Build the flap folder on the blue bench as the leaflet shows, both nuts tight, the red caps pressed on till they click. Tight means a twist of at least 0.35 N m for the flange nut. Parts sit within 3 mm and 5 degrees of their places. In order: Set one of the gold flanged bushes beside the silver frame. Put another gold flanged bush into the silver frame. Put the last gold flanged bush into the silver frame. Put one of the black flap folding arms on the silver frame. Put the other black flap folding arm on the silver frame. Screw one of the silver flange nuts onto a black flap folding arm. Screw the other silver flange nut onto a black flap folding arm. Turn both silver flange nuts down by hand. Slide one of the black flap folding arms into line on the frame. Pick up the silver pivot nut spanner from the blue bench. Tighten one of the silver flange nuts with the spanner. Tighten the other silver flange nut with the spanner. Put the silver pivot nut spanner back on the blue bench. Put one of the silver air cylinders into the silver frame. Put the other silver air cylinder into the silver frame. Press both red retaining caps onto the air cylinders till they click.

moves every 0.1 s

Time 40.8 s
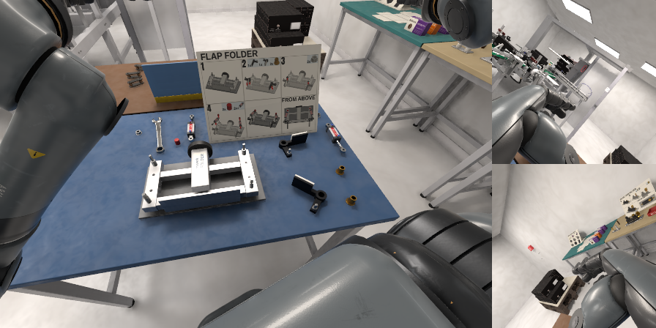C550 R562513365454517587588499547095t517487622i529606624m506607625r482607621e616568279 L451510344544515588587516454096t517513622i529394624m506393625r482393621e401577264 E473550

hold
R500498500 L500498500
R500493500e500493500 L500493500e500493500
R500486500e500486499 L500486500e500486499
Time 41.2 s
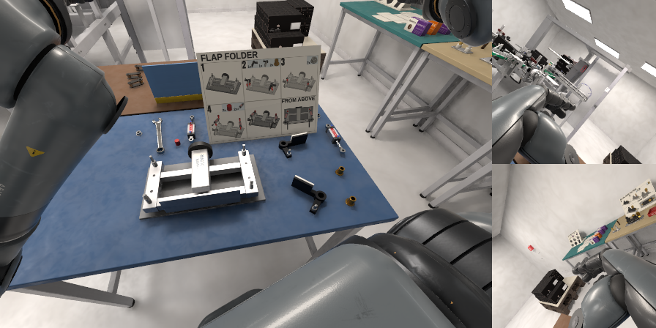C550 R562513365454517587588499547095t517487622i529606624m506607625r482607621e616568279 L451510344544515588587516454096t517513622i529394624m506393625r482393621e401578264 E473550

R500480499e500480499 L500480499e500480499
R500476499e500476501 L500476499e500477501
R500472499e500474503 L499472499e501475503
R500475500e500476502 L500475500e500477502
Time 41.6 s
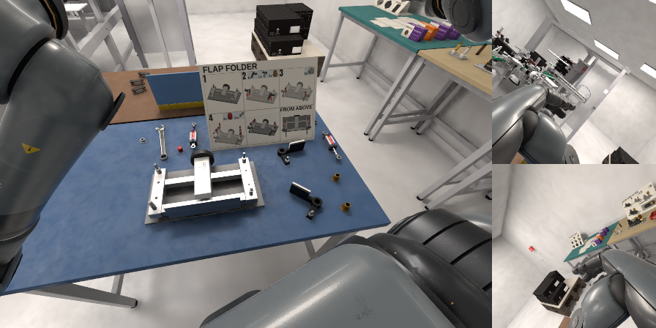C550 R562512365454517587588499547095t517487622i529606624m506607625r482607621e616566280 L451508344544515588587516454096t517513622i529394624m506393625r482393621e401576265 E473550

R500479500e500479501 L500479500e500479500
R500480500e500480500 L500480500e500480500
R499480500e500480500 L500480500e500480500
R499480500e500480500 L500480500e500480500
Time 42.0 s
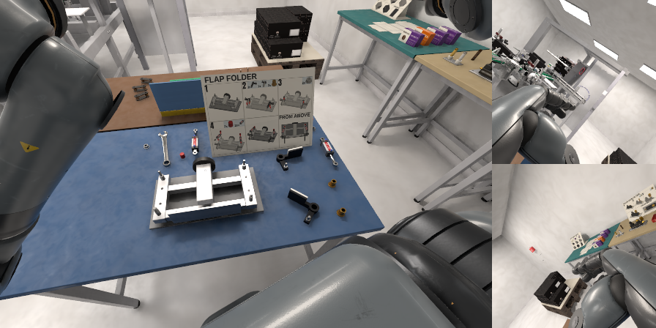C550 R562511365454517587588499547095t517487622i529606624m506607625r482607621e616567280 L451508344544516588587516454096t517513622i529394623m506393625r482393621e401577265 E473550

R500481500e500481499 L500481500e500481499
R500479500e500480500 L500479500e500479500
R500479500e500479500 L500479500e500479500
R500480499e500480500 L500480499e500480500
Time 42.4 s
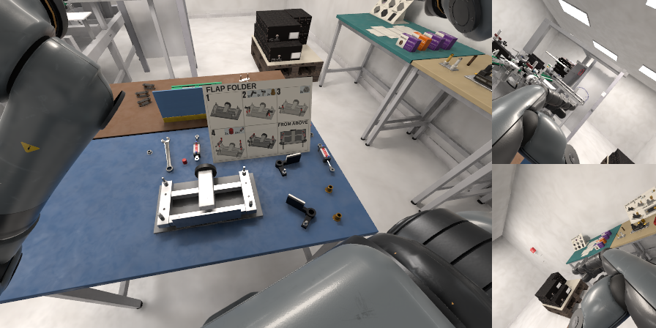C550 R562512365454517587588499547095t517487622i529606624m506607625r482607621e616567280 L451508344544516588587516454096t517513622i529394623m506393625r482393621e401577265 E473550

R500482499e500482499 L500483499e499482499
R500487500e500485497 L500487500e499485497
R500494500e500492497 L500493500e500491497
hold
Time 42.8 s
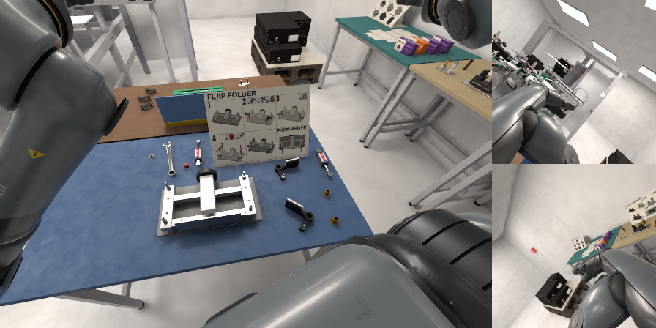C550 R562514365454517587588499547095t517487622i529606624m506607625r482607621e616568279 L451510344544516588587516454096t517513622i529394623m506393625r482393621e401577264 E473550

hold
hold
hold
hold
hold
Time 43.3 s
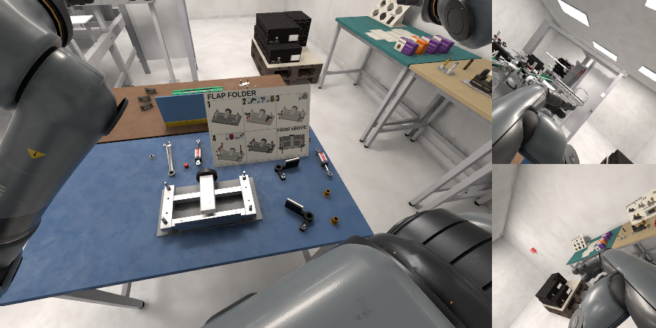C550 R562513365454517587588499547095t517487622i529606624m506607625r482607621e616568279 L451510344544516588587516454096t517513622i529394623m506393625r482393621e401577264 E473550

Rr501485501
Rr504457493
Rr505439466
Rr503454449
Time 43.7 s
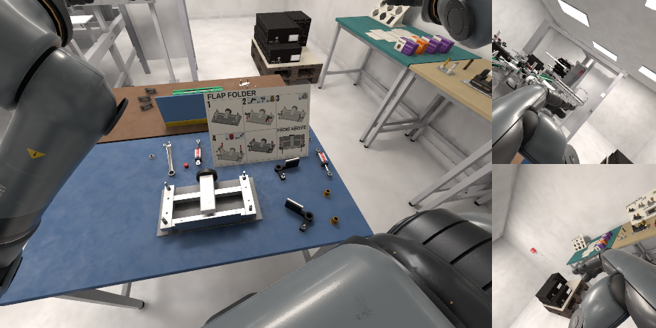C550 R562513365454517587588499547095t517487622i529606624m506607625r486560610e616568279 L451510344544516588587516454096t517513622i529394623m506393625r482393621e401577264 E473550

hold
hold
Rr500499494
Rt500501501i500499501m500498500r500500496
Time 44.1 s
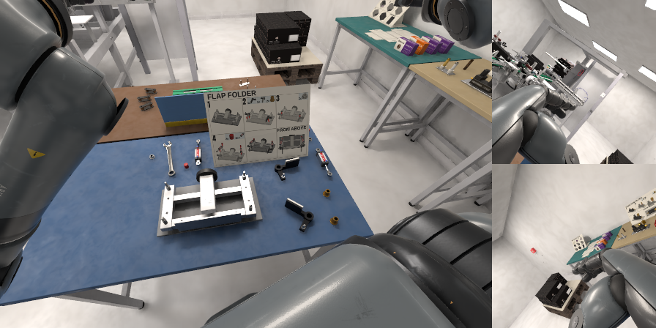C550 R562513365454517587588499547095t517487622i529606624m506607625r487540569e616568279 L451510344544516588587516454096t517513622i529394623m506393625r482393621e401577264 E473550

R500501500t500507502i499493501m500493500
R500503499t500511502i499488501m500488500
Ri499486500m500488500
Rt500511500i499488500m500488500
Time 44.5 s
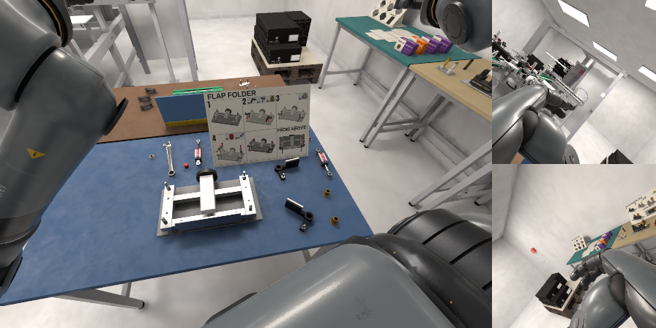C550 R562514365454517587588499547077t517498624i528591625m506594625r487540567e616568279 L451510344544516588587516454096t517513622i529394623m506393625r482393621e401577264 E473550

Rt500510500i499488500m500488500
Rt500510499i499487500m500488500
Rt500510500i499488500m500488500
R500501500t500511500i499493500m500488500
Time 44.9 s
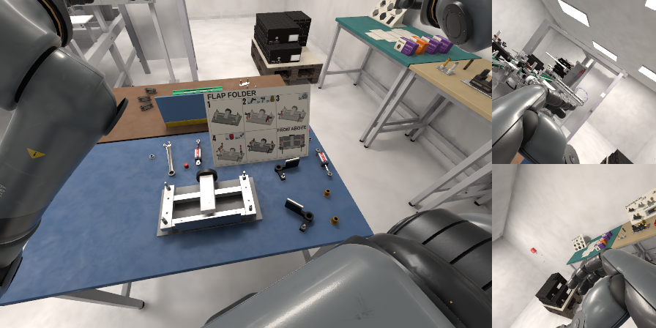C550 R562514365454517587588499547048t517511624i526575625m506578625r487540567e616568279 L451510344544516588587516454096t517513622i529394623m506393625r482393621e401577264 E473550

R500503502499500502500t500511500i500495500m500495500
R499508505498500506500t500509500i500496500m500495500
R499514508497500511500t500509499i499492499m500494499r500500498e500502498
R498521511495500516500t500499500i500499500m500498500r500500499e500503497
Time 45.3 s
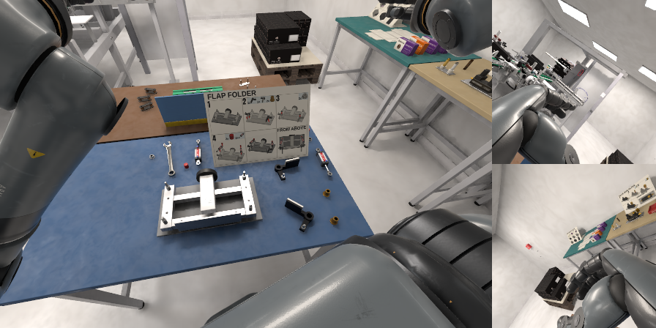C550 R561519368452515586588511547029t517523623i525568624m506570624r487540566e616569279 L451510344544516588587516454096t517513622i529394623m506393625r482393621e401577264 E473550

R498528514492500521500t500502500i500499500m500498500e500505497
R498535515491501525500t499500500i500503500m500501500e499506496 L500500500
R498543516489503528500t500501500e499507495
R498550515487505531500m500501500e498507495
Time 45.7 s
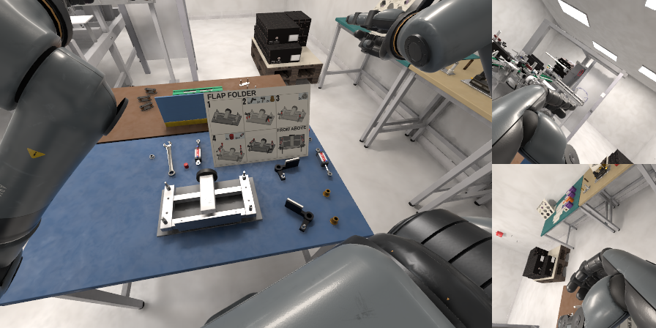C550 R560535374450508586577551539031t517523623i526571624m506571624r487540566e615572277 L451510344544516588587516454096t517513622i529394623m506393625r482393621e401577264 E473550

R499556514485508535500e499508493
R501562511483512537500e499509493
R503568507481515539500e498511491
R506573502479519541500e497513488
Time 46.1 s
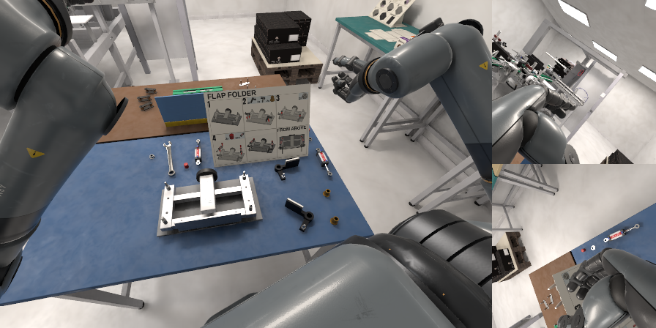C550 R561563379464506593539592509031t517523624i526571624m506571624r487540566e615576273 L451510344544516588587516454096t517513622i529394623m506393625r482393621e401577264 E473550

R509576496476523542500e497515485
R511579489474527543500e495517482
R514579482473531544500e493520477
R518579475472536545500e491522472
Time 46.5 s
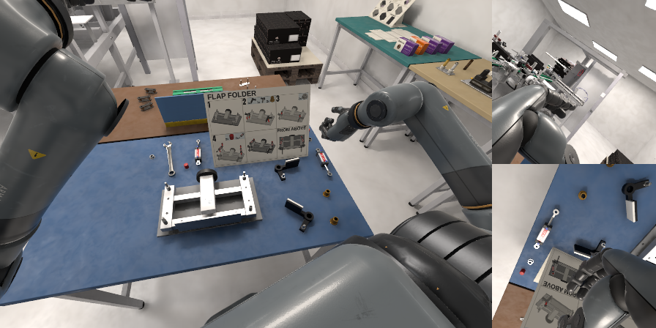C550 R567598373495531595470590469031t517523624i526571624m506571624r487540566e612584265 L451510344544516588587516454096t517513622i529394623m506393625r482393621e401577264 E473550

R521574469471539546500e487525467
R522566466472539544500e483525464
R520556466475536539500e481522465
R517546468478532534500e482518468
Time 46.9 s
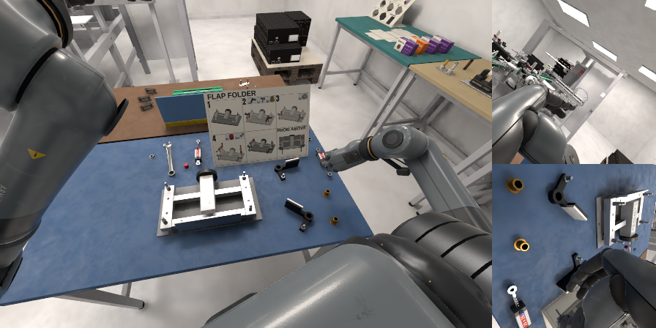C550 R576627358512569571410538479031t517523624i526571624m506571624r487540566e605595250 L451510344544516588587516454096t517513622i529394623m506393625r482393621e401577264 E473550

R513537471482528529500e483514473
R509530475485524523500
R506523480488518518500
R504516485491512513500
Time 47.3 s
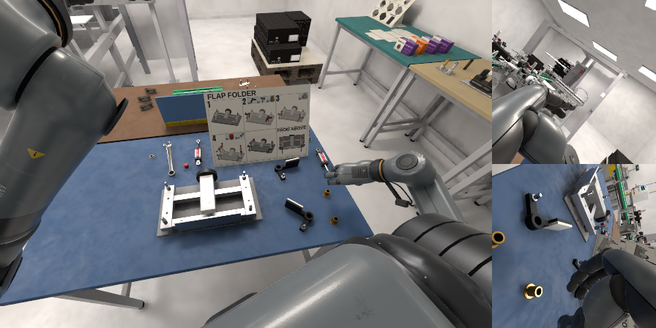C550 R580639348507585553400506504031t517523624i526571624m506571624r487540566e599600240 L451510344544516588587516454096t517513622i529394623m506393625r482393621e401577264 E473550

R502508491495507507500
R501503497
hold
hold
R500499500500500500500
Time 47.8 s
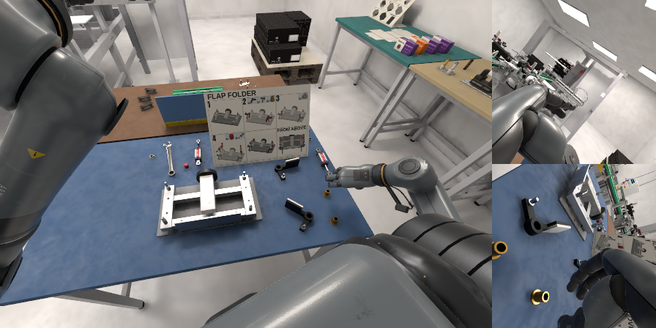C550 R580641346505587548401500510031t517523624i526571624m506571624r487540566e597600238 L451510344544516588587516454096t517513622i529394623m506393625r482393621e401577264 E473550

R499501500
R494508501
R490516502
R491525501
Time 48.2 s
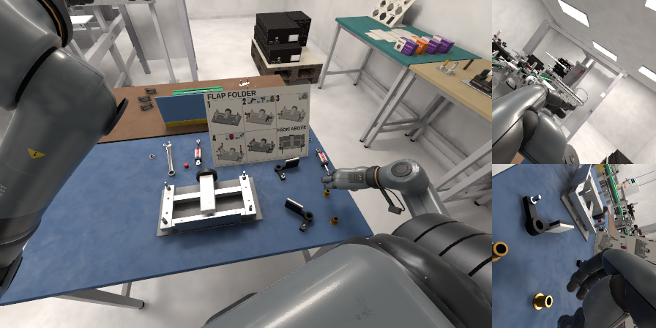C550 R577646346505587548401500510031t517523624i526571624m506571624r487540566e596602238 L451510344544516588587516454096t517513622i529394623m506393625r482393621e401577264 E473550

R494532500
R498530500500499500500
R500521500
R500511500
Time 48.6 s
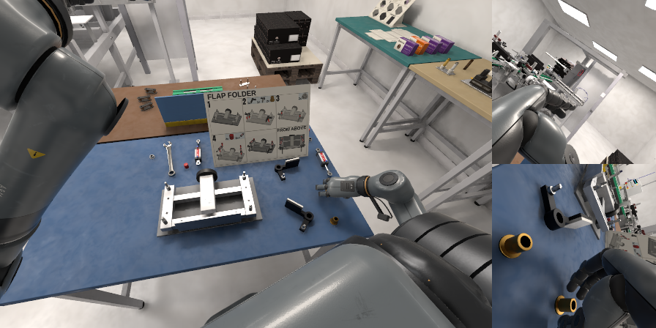C550 R576657346504588548400500509031t517523624i526571624m506571624r487540566e593605239 L451510344544516588587516454096t517513622i529394623m506393625r482393621e401577264 E473550

hold
R500500500
hold
R500500499t500503500i500499500m500498500
Rt500505500i500496500m500495500
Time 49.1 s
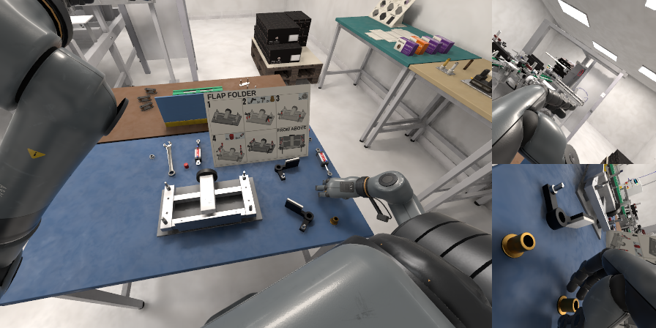C550 R576657346504588548400500509030t517523624i526571624m506571624r487540566e593605239 L451510344544515588587516454096t517513622i529394623m506393625r482393621e401577264 E473550

hold
Rt500504500i500496500m500495500
Rt500504500i500496500m500495500
Rm500495500
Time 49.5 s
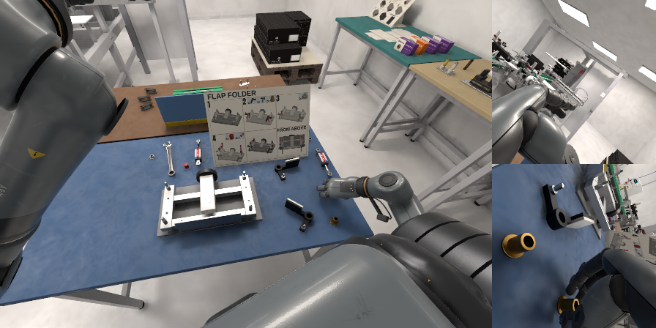C550 R576657346504588548400500509018t517529624i525565624m506563624r487540566e593605239 L451510344544516588587516454096t517513622i529394623m506393625r482393621e401577264 E473550

Rt500504500i500496500m500495500
Rt500504500i500496500m500495500
Rt500499500i500496500m500500499
Ri500496501m500501500
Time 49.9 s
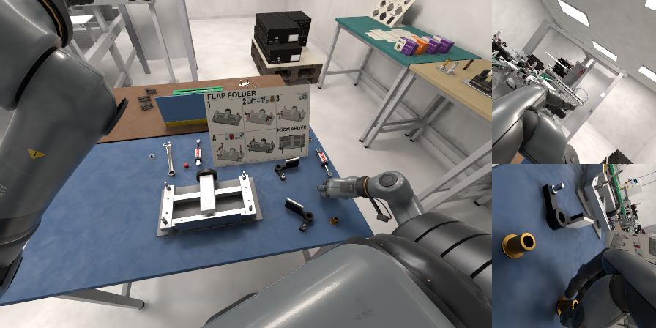C550 R576657346504588548400500509013t517530624i525561624m506561625r487540566e593605239 L451510344544515588587516454096t517513622i529394623m506393625r482393621e401577264 E473550

Ri500496501
Ri499495500
Ri499493499
Rt500504499i500497499m500498499
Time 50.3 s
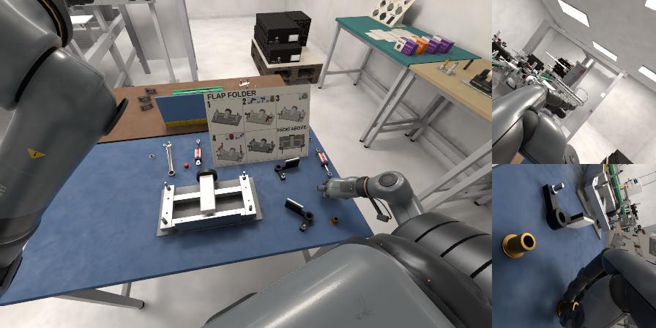C550 R576657346504588548400500509011t517530624i524554625m506562625r487540566e593605239 L451510344544516588587516454096t517513622i529394623m506393625r482393621e401577264 E473550

Rt500506499i500498499m500497499r500501498
Rt500505499r500500497
R500498500m500497499r500500497
R500490500r500500497
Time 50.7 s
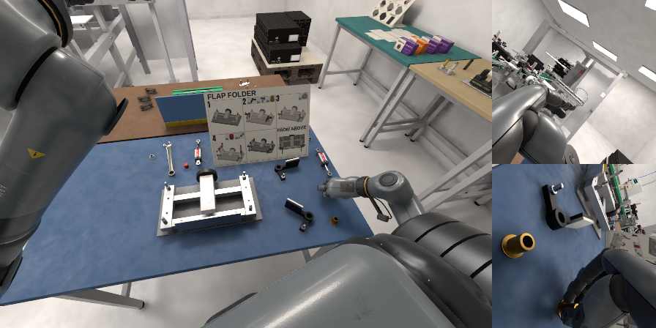C550 R576657346504588548400500509007t517533623i524554624m506560625r487540563e593605239 L451510344544516588587516454096t517513622i529394623m506393625r482393621e401577264 E473550

R499480500r500501498
R496468500
R492458500500498500500
R483455499499495500500m500497499e512491506
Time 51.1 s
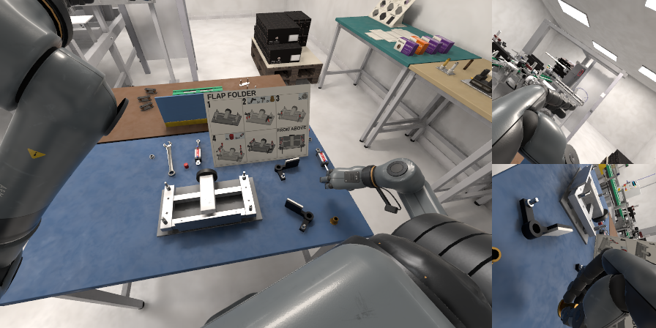C550 R574642346504588548400500507007t517533623i524554624m506560625r487541561e597601239 L451510344544515588587516454096t517513622i529394623m506393625r482393621e401577264 E473550

R473459499498493500500i500499500e511493511
R462469499498491499500t500503500r500500499e509496516
R454481498497488499500t500504499m500497499
R449491498497487500500i500499500m500496499r500500498
